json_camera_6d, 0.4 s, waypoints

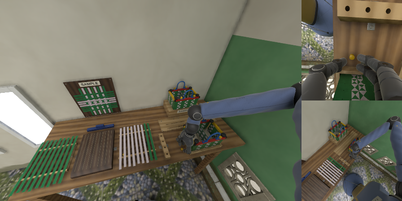R 252 358 777, 1 77 64, -21 -63 75, 27, tips 0 -25 177, 15 25 178, -15 24 178. Base. Camera 826, 0 -76 -65
{"arm": {"position": [0.252, 0.358, 0.777], "rotation": [-0.978, 0.138, -0.155, -0.207, -0.628, 0.750], "gripper": 0.027, "thumb": [0.000, -0.025, 0.177], "index": [0.015, 0.025, 0.178], "middle": [-0.015, 0.024, 0.178]}, "base": [0.000, 0.000, 0.000]}

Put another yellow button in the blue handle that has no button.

{"arm": {"position": [0.255, 0.378, 0.797], "rotation": [-0.979, 0.138, -0.153, -0.206, -0.630, 0.749], "gripper": 0.021, "thumb": [0.000, -0.023, 0.177], "index": [0.015, 0.021, 0.178], "middle": [-0.015, 0.021, 0.178]}, "base": [0.000, 0.000, 0.000]}
